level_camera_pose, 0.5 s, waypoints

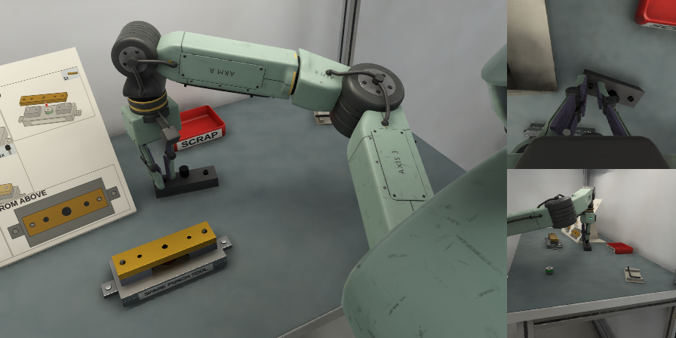R -182 544 649, 0 100 0, 82 0 57, 16. Base. Camera 587, -2 64 77, 100 2 0
R454636412500600500582500557016 B500500500

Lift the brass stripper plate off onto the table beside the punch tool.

R455622408500600500590500544056
